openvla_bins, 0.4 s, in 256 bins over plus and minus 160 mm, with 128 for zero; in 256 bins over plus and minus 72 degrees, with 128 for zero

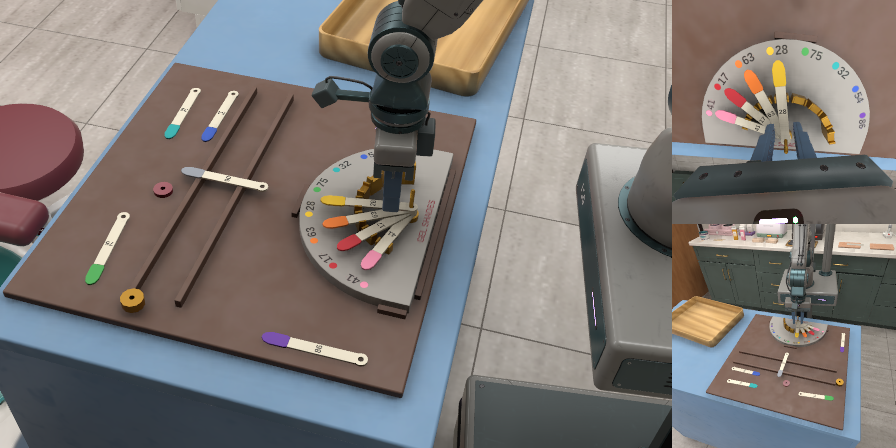R 71 -40 1031, -1 70 71, 10 -71 70, 26. Camera 1657, 2 -70 -71

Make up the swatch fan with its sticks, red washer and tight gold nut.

103 116 114 129 118 118 60
